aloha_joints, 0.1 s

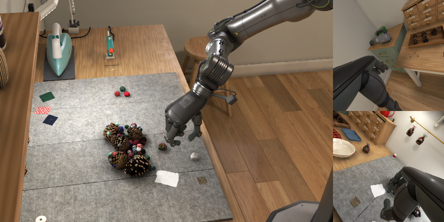R joints -17 48 133 19 -79 52, 398 -492 871, 0 0 -100, 90 -43 0, 16, tips 20 30 128, 21 76 130, 7 52 88, -12 48 79, -26 47 72. L joints 33 14 97 10 -93 11, 728 265 950, 0 0 -100, -100 0 0, 114, tips 18 13 147, 25 -124 148, 5 -124 149, -15 -125 145, -33 -123 122. Torso joints 798. Camera 1256 2 1721, -67 -44 -59, -56 83 3
[0.583, 0.236, 1.700, 0.174, -1.614, 0.186, 1.00, 0.018, 0.013, 0.147, 0.025, -0.124, 0.148, 0.005, -0.124, 0.149, -0.015, -0.125, 0.145, -0.033, -0.123, 0.122, -0.303, 0.836, 2.323, 0.326, -1.384, 0.903, 0.14, 0.020, 0.030, 0.128, 0.021, 0.076, 0.130, 0.007, 0.052, 0.088, -0.012, 0.048, 0.079, -0.026, 0.047, 0.072, 0.798]

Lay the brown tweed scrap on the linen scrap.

[0.583, 0.235, 1.699, 0.174, -1.615, 0.186, 1.00, 0.018, 0.013, 0.147, 0.025, -0.124, 0.148, 0.005, -0.124, 0.149, -0.015, -0.125, 0.145, -0.033, -0.123, 0.122, -0.266, 0.652, 2.325, 0.182, -1.505, 0.854, 0.08, 0.021, 0.036, 0.128, 0.022, 0.072, 0.130, 0.007, 0.052, 0.088, -0.012, 0.048, 0.079, -0.025, 0.047, 0.071, 0.798]
